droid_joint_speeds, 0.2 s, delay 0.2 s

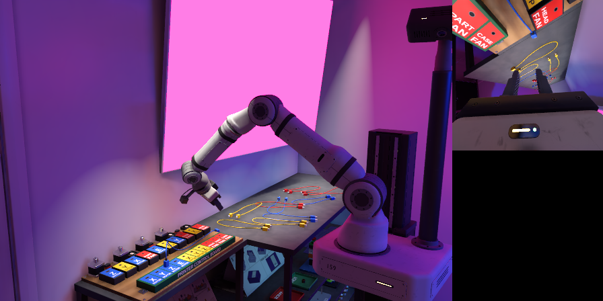R joints 76 48 88 -49 64 -29, 56 -603 149, -68 -6 -73, -18 -95 25, 33. Torso joints 557. Base. Camera 1233 469 654, -74 -65 -18, -66 75 0

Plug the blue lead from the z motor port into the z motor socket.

[0.08, 0.35, -0.32, -0.12, -0.13, -0.69, 0.70, 0.000, 0.000, 0.000, 0.00]
